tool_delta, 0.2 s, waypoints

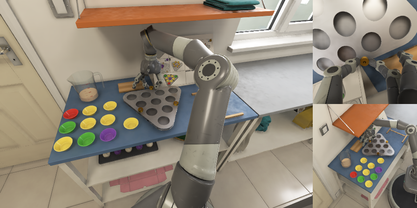R -31 492 702, -2 100 1, -97 -2 26, 22, tips 0 -25 176, 30 98 174, 0 21 178, -30 98 175. Base. Head -31 42. Camera 1300, 0 67 74, 100 0 0

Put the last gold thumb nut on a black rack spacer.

R500500498500500500501t500499500i500501500m500501500r500502500 E501500
